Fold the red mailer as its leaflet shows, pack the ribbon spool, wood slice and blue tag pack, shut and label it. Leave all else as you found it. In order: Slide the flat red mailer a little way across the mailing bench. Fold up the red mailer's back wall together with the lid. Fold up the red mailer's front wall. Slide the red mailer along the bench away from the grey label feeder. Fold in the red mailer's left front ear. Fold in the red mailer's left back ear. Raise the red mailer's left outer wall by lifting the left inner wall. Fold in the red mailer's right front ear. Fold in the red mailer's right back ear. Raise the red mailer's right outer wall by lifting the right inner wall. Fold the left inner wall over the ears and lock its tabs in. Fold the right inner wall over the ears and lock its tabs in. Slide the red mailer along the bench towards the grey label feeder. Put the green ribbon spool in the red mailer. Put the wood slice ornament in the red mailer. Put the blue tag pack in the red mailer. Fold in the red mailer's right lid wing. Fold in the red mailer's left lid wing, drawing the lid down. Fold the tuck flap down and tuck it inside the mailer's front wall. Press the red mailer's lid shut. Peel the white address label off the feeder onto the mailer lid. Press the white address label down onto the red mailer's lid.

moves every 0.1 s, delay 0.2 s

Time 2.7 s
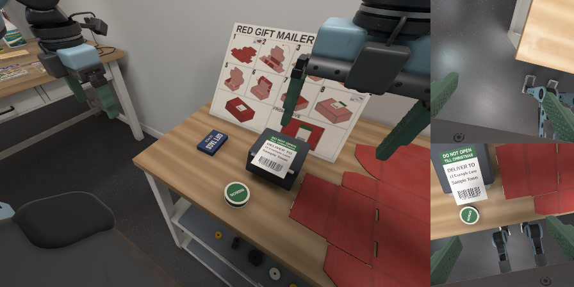C543 R540542299501600500584499445110e588503241 L434556340501600501584500446110e372515294 E533544

hold
E490503
E465511
E432521
E405529
E394532
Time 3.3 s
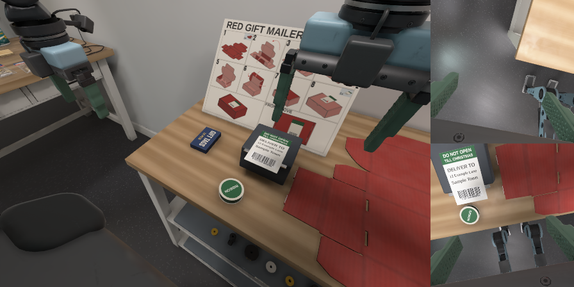C546 R532541303501600500590499456110e587502252 L421555331501600501590500456110e366514279 E526546

E404529
E433520
hold
hold
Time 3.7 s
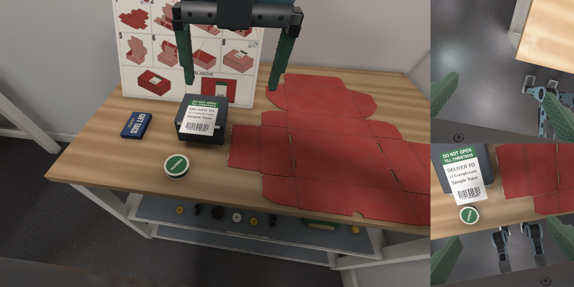C553 R500539311501600501600499495110e571500286 L388553293500600501600500496110e358512222 E503553

hold
hold
hold
hold
hold
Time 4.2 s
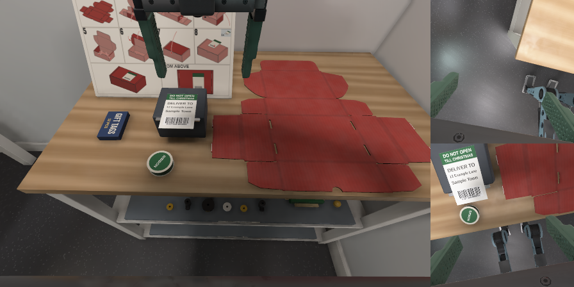C553 R497539311501600501600499500110e568500290 L385553287500600501600500501110e359511215 E500554

E487499
E461497
E432495
E413493
E416494
E440495
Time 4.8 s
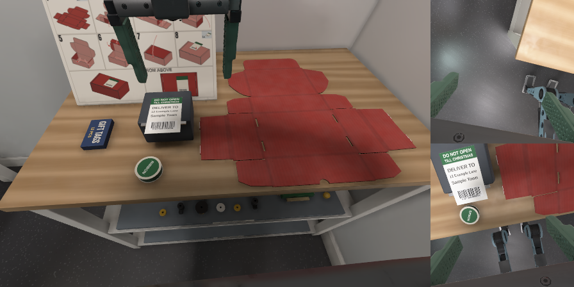C553 R483539309501600501598499518110e557500300 L377553266500600501598500519110e364512190 E490553

hold
hold
hold
hold
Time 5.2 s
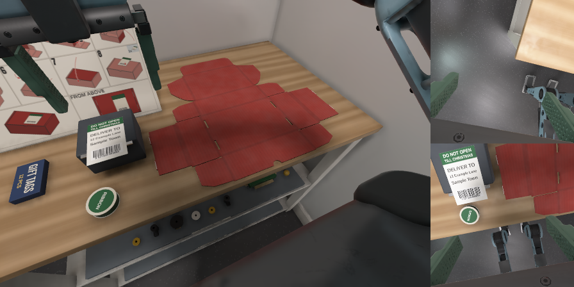C552 R464539302500600501591499542110e539500312 L373553233500600501591500543110e379512157 E475552

hold
hold
R506502518502494503500
R512504536504487507500
R515506544505485508500
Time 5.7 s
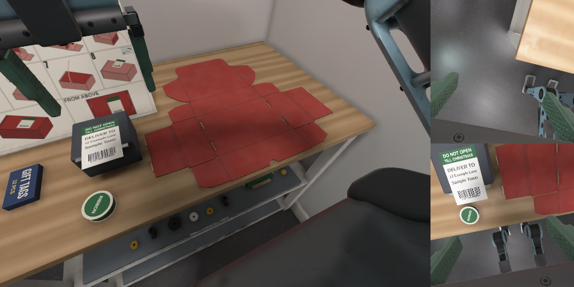C551 R464539302500600501590499544110e538500312 L373553232500600501590500543110e380512156 E475552

R514506543506485508500
R513505543506485508500e530512511
R513504542505485508500e528511509
R513505543505485508500
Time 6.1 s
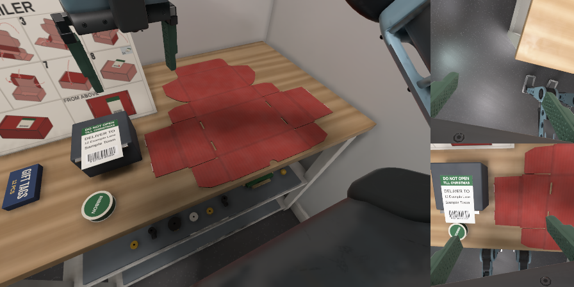C551 R470542321487599507578505563110e550506319 L373553232500600501590500543110e380512156 E475552

R511505543506485508500
R509505543506485508500
R507505543506485508500
R506506544506485508500
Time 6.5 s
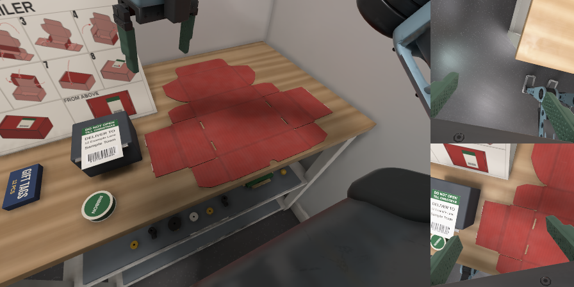C551 R475544342472595511558508581110e563514323 L373553232500600501590500543110e380512156 E475552

R504507544505485508500e509514503
R502507544505485508500
R500506543506485508500
R498507543506485508500
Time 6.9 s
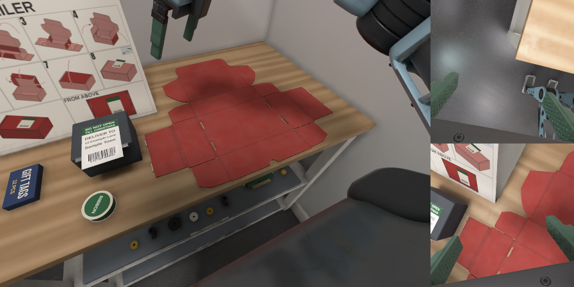C551 R477547361458590509537507593110e566521325 L373553232500600501590500543110e379512156 E475552

R497507543506486508500
R496506539506487507500
R494505535505488506500
R495505526504491505500
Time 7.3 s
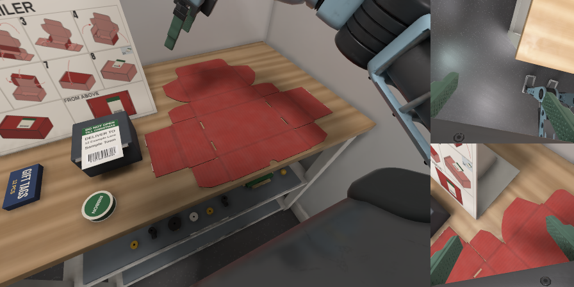C551 R476550377448585506518504598110e562525326 L373553232500600501590500543110e380512156 E475552

R497503513502495503500
hold
hold
hold
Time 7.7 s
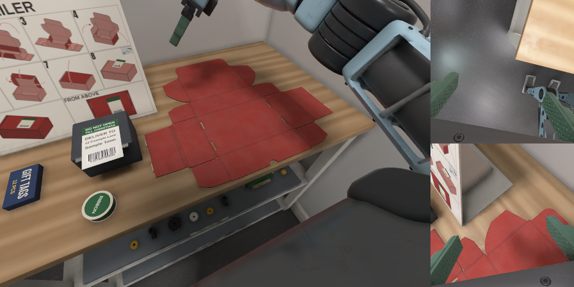C551 R475551386442582503507501600110e552527325 L373553232500600501590500543110e380512156 E475552

B503498498
B513492492
B526484483
R501503504500500500500 B537477475
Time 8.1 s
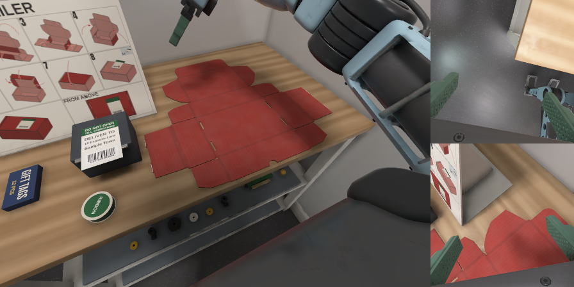C551 R475550386443582504507500600110e552527326 L373553233500600502590500543110e380512158 E475552

B542474471
B541475472
B533479478
B520487487
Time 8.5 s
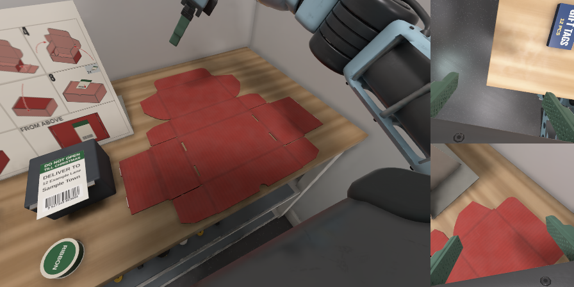C552 R475551386443582504507500600110e550527322 L373553232500600501590500543110e380512152 E475552

hold
hold
hold
hold
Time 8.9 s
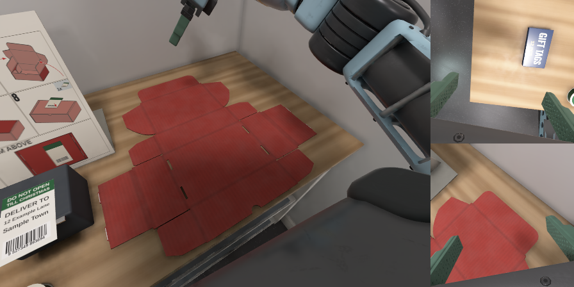C552 R475551386443582504507500600110e552527325 L373553232500600501590500543110e379512156 E475552

hold
hold
hold
R500500500
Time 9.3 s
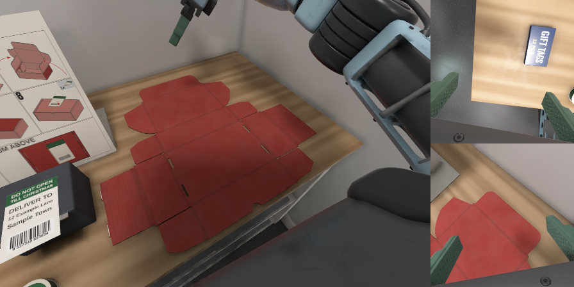C552 R475551386443582504507500600110e552527325 L373553232500600501590500543110e380512156 E475552

hold
hold
R500499500 L500499500
R500495500e498500499 L500496500e500496500
R500489499e496497498 L500491499e500491499
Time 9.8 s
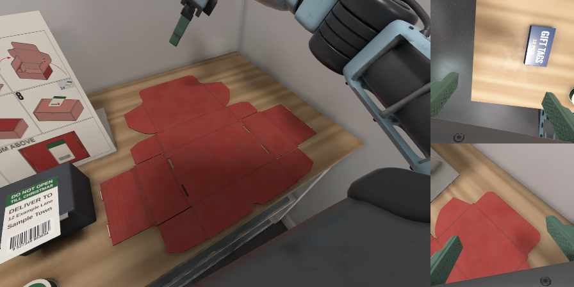C551 R475551386443582504507500600110e552527325 L373553232500600501590500543110e380512156 E475552

R500484499e494492497 L500485499e501485498
R500480500e492486496 L500481500e502480499
R500477500500500500500e490483495 L500477500e503478500
R500480500e492484495 L500481500e502481499
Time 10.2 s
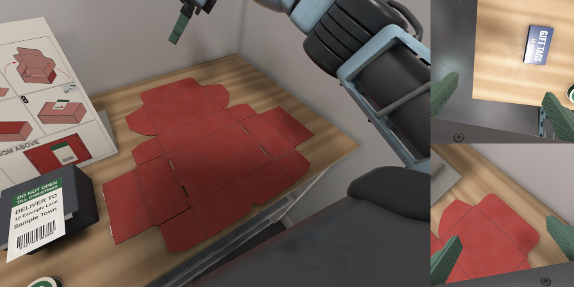C551 R474550387442582504507500600110e550529325 L372553233500600501590500543110e379512157 E475552

R500484500e494485496 L500484500e501482499
R500485501e494484496 L500485500501500500500e501482499
R500482500e493481495 L500482500e501481498
R500480500501500500500e493478495 L500480500e501479499
